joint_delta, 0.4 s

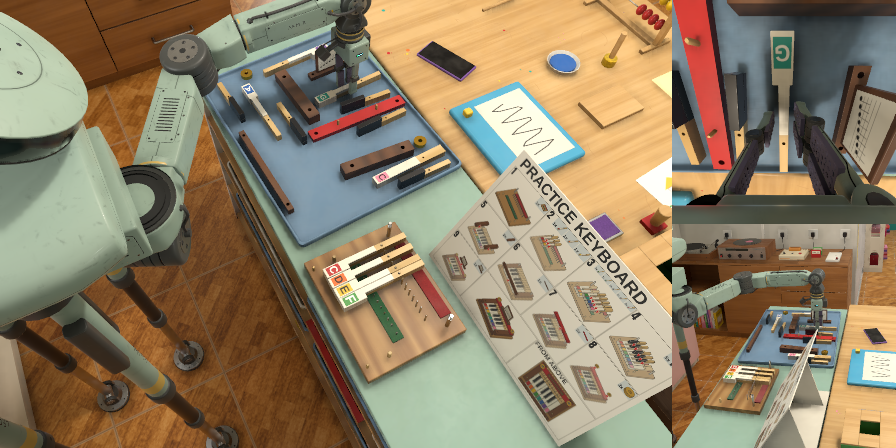R joints -65 95 86 70 -93 -95 -9, 772 312 36, 0 0 -100, -6 100 0, 24. Torso joints 536. Base. Camera 293 -545 1012, 23 45 -86, 89 -46 0

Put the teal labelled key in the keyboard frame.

R500501500499500499500476 B500500500
